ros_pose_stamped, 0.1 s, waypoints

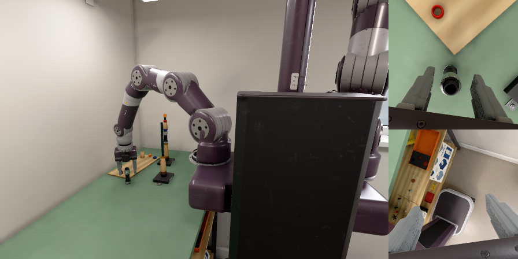R 286 -193 288, 24 36 -90, 51 -84 -20, 94. L 270 614 63, 14 7 -99, 47 -88 0, 56. Base. Camera -539 104 504, 94 21 -25, 22 -98 0
right_pose: {position: {x: 0.2865, y: -0.1931, z: 0.2879}, orientation: {x: -0.944, y: -0.244, z: -0.167, w: 0.147}}
right_gripper: {position: 0.0940}
left_pose: {position: {x: 0.2696, y: 0.6136, z: 0.0634}, orientation: {x: -0.966, y: -0.244, z: -0.079, w: 0.018}}
left_gripper: {position: 0.0557}
base: {forward: 0.0000, left: 0.0000, turn_left: 0.000}

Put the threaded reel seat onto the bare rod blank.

right_pose: {position: {x: 0.2860, y: -0.1932, z: 0.2879}, orientation: {x: -0.944, y: -0.244, z: -0.167, w: 0.148}}
left_pose: {position: {x: 0.2697, y: 0.6148, z: 0.0643}, orientation: {x: -0.942, y: -0.252, z: -0.213, w: 0.060}}
